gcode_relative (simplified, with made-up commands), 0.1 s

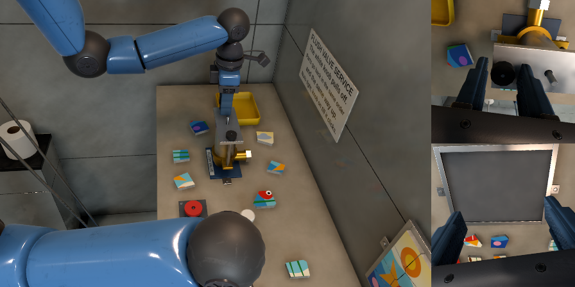R 327 -324 198, 0 0 -100, 0 100 0, 94. L 519 209 166, 0 0 -100, -25 -97 0, 37. Base. Camera 253 -473 722, 25 68 -69, 96 -29 6

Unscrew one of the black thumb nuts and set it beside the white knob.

T2 G91 G1 X-0.1 Y0.0 Z-0.3 A0.0 B0.0 C-8.7 S36.6
